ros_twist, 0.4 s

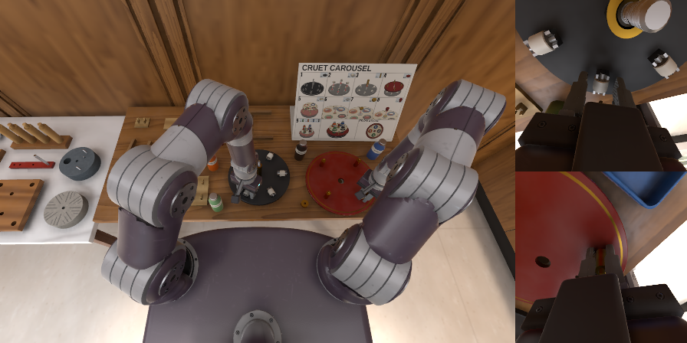R 336 -387 26, 1 0 -100, -71 -71 0, 16. L 351 36 35, -1 1 -100, -50 -87 0, 40. Base. Head 0 62. Camera 7 -2 839, 47 0 -88, 0 -100 0

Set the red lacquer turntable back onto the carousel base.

right_twist: {linear: {x: -0.001, y: 0.001, z: 0.118}, angular: {x: 0.00, y: 0.00, z: 0.00}}
right_gripper: {position: 0.008}
left_twist: {linear: {x: 0.034, y: 0.028, z: 0.177}, angular: {x: 0.00, y: 0.00, z: 0.09}}
left_gripper: {position: 0.040}
cmd_vel: {linear: {x: 0.000, y: 0.000}, angular: {z: 0.000}}
head: {pan: 0.00, tilt: 0.00}
